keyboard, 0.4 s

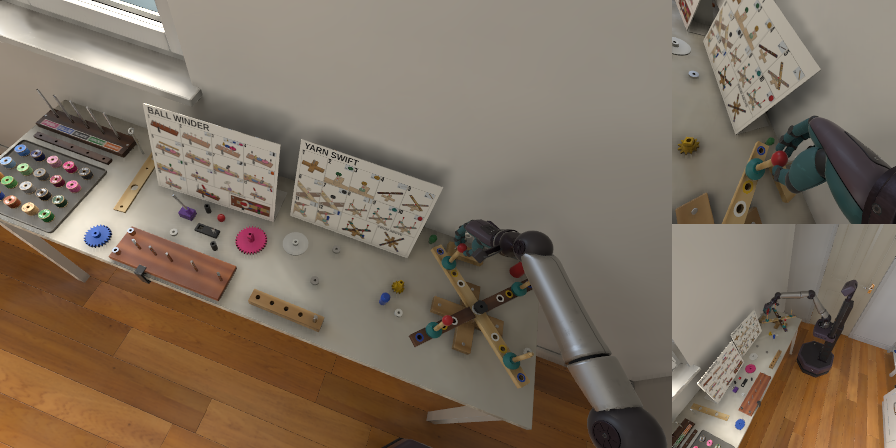R 445 858 448, 0 100 0, -31 0 95, 19, tips 14 30 124, 24 64 125, 6 63 125, -10 40 60, -21 39 55. Base. Camera 1058, 9 86 50, 100 -10 0

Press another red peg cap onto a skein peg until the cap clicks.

> f5 x15 thumb 0 1 0 ring 0 1 -3 little 0 1 -2
